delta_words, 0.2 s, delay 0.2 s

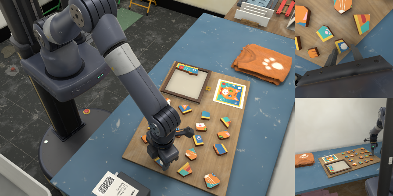R 46 762 393, 0 100 0, 53 -1 -85, 46. Base. Camera 798, 0 75 66, 100 0 0

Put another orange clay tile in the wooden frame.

R down 3 B500500500
